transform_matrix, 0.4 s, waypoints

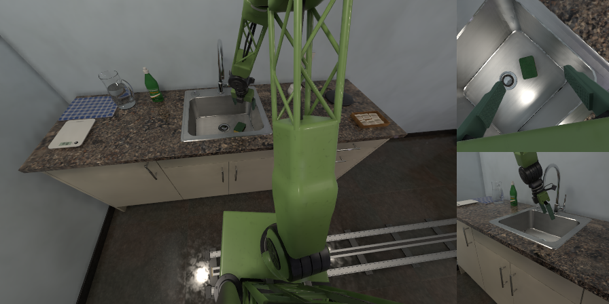R 769 133 1006, 38 -18 -91, -41 -91 0, 104. Base. Camera 13 198 1569, 59 2 -81, 4 -100 0
matrix: 0.829 -0.408 0.384 0.769 -0.368 -0.913 -0.176 0.133 0.422 0.005 -0.907 1.006; gripper: 0.104
base: 0.000 0.000 0.000

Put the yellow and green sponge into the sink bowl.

done
